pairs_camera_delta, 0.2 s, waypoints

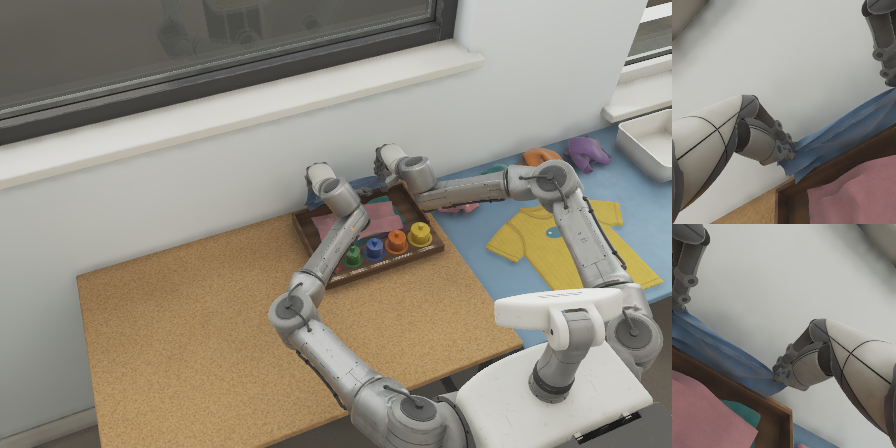R 128 -152 1796, -15 34 93, -34 -90 27, 0, tips 17 43 135, 25 53 135, 8 52 136, -11 51 131. L -43 -102 1754, -14 33 93, 35 90 -27, 0, tips 17 -40 136, 25 -51 135, 5 -51 135, -12 -51 131. Base. Camera 1338, -2 -68 -73

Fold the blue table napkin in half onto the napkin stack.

R: position x=+5 y=+12 z=-5 rotation rx=-0.2 ry=+0.0 rz=-0.1 thumb thumb_x=+6 thumb_y=+43 thumb_z=-24 index index_x=-5 index_y=-23 index_z=-12 middle middle_x=-2 middle_y=-14 middle_z=-9 | L: position x=+5 y=+12 z=-5 rotation rx=-0.2 ry=+0.1 rz=-0.1 thumb thumb_x=+8 thumb_y=-48 thumb_z=-26 index index_x=-7 index_y=+22 index_z=-12 middle middle_x=+0 middle_y=+12 middle_z=-7 | base forward=+0 left=+0 turn_left=+0.0
